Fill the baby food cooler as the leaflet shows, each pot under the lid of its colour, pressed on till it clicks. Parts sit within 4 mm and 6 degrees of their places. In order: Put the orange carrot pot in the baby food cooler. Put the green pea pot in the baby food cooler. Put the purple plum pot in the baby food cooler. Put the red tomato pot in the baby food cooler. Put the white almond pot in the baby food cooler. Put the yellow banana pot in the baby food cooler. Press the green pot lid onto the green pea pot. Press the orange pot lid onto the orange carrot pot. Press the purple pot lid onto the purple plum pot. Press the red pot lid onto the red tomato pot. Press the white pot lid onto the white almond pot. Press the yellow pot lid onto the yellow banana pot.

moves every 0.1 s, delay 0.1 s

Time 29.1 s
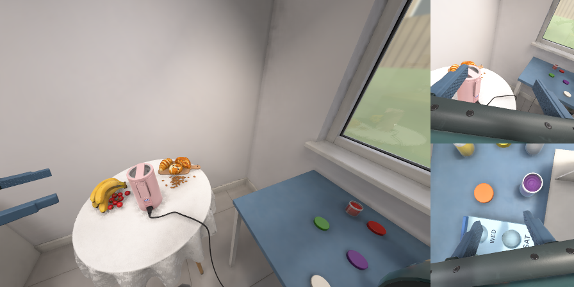C530 R679627231526590466426496433070e627511252 L407565312563519575576500436110e373528200

R497506475499518498500
R497507474499518497500
R496508474498518497500
R496508474498518498500
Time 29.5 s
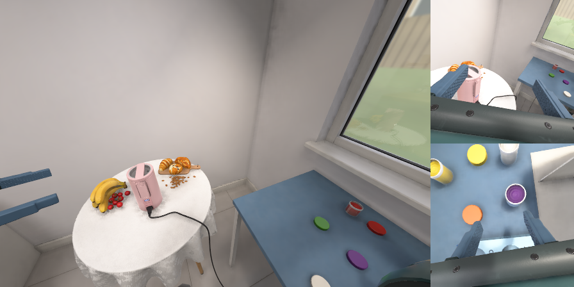C530 R678629220519589458411498455070e629515251 L407565312563519575576500436110e373528200

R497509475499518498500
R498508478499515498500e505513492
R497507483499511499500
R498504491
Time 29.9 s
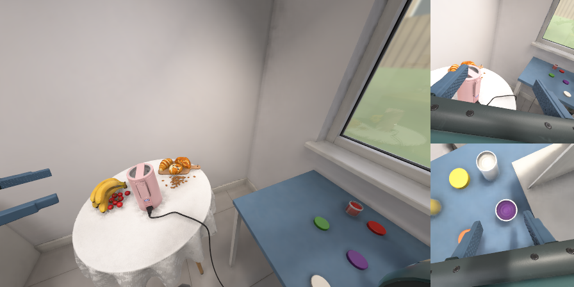C530 R676633210511588453403500478070e631521249 L407565312563519575576500436110e373528200

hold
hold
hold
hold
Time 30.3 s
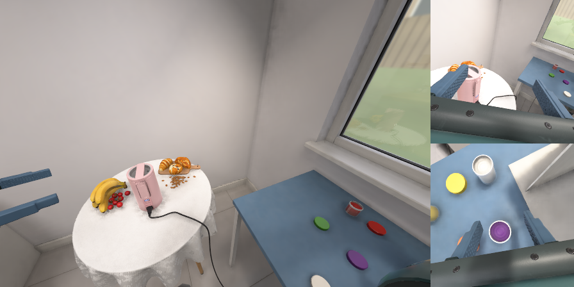C530 R676634209510588453402500480070e632523248 L407565312563519575576500436110e373528200

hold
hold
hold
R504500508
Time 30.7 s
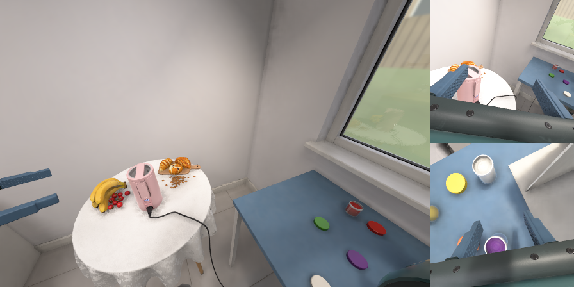C530 R676634209510588453402500480070e632523248 L407565312563519575576500436110e373528200

R508503518500501500500
R510513525
R510523525
R507526517
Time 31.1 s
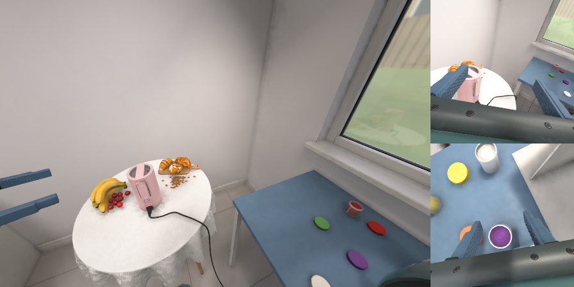C530 R679637217509588453402500481070e633525250 L407565312563519575576500436110e373528200

R503523506499500500500
R500517501
R499512500500500500460
R500506499500500500460
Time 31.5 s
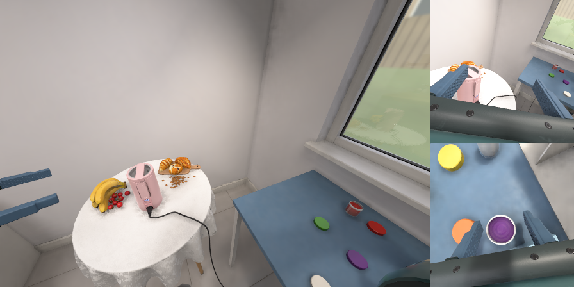C530 R680646220509587452402500481070e634535254 L407565312563519575576500436110e373528200

R500503500500500500460
R501501500500500500460
R500501500501500500460
R500501500501500500490
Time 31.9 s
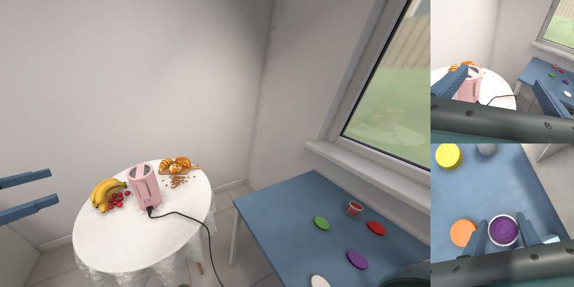C530 R681647220509587452402500481048e634537254 L407565312563519575576500436110e373528200

R500501500500500500490
R500501500500500500490
hold
hold
hold
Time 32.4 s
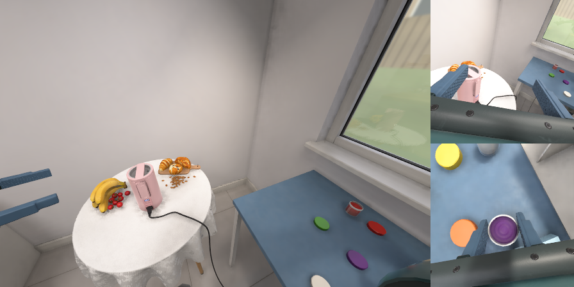C530 R681647220509588453402500481047e634537254 L407565312563519575576500436110e373528200

R500491500500499500500
R500481501500497500500
R501475505500492500500
R500475511500486500500
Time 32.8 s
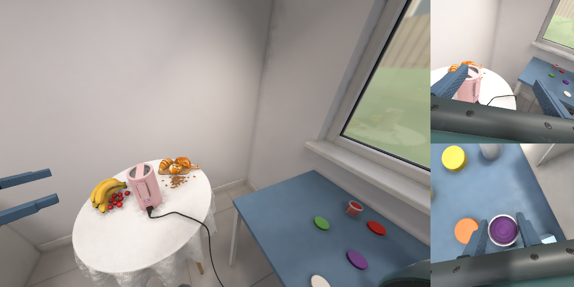C530 R680642220511588453402500478047e634533253 L407565312563519575576500436110e373528200

R500479517500482500500
R500483520500481500500e493476501
R500487523501482500500
R500488524501482500500
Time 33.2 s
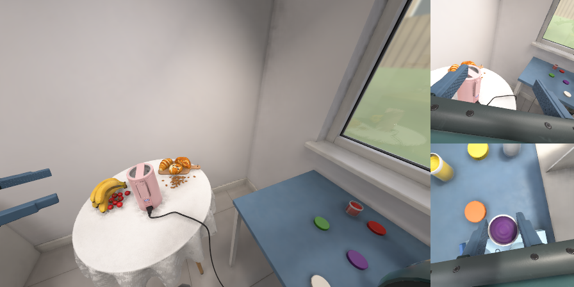C530 R680634227523587457411500454047e631521253 L407565312563519575577500436110e373528200

R499490526500482500500
R499492527500481500500
R499493528500481500500
R498493529500482500500
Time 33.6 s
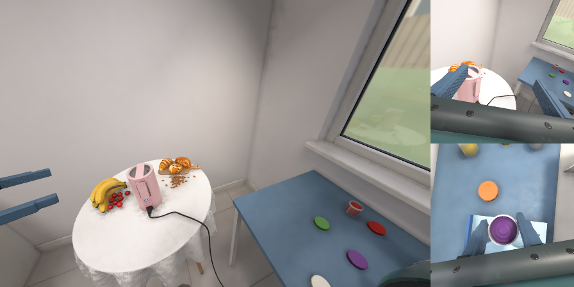C530 R680630239533588465428500431047e628515257 L407565312563519575577500436110e373528200

R498494530500482500500
R498496531500482500500e495493507
R498498528500486500500
R498499522500490500500
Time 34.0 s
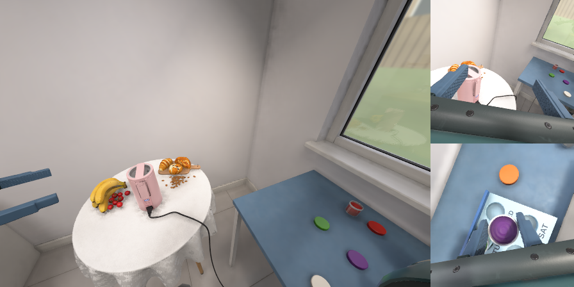C530 R679627252541587475448500415047e626511262 L407565312563519575577500436110e373528200

R499499512500494500500
hold
hold
hold
R510503495
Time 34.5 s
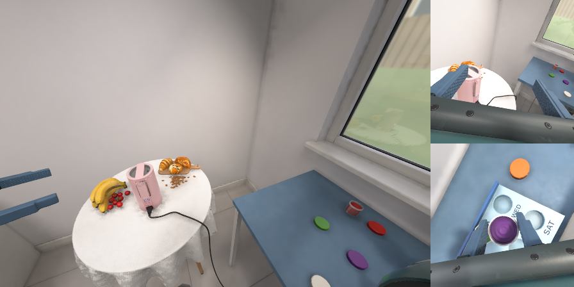C530 R679627256543588478454500411047e625511262 L407565312563519575576500436110e373528200

R520508489
R526513486
R527515487
R520516490
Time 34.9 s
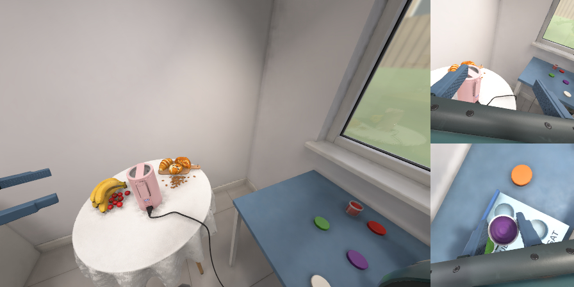C530 R686630252543588478454500411047e628516261 L407565312563519575576500436110e373528200

R512518494
R505519497
R502520499
R500517500
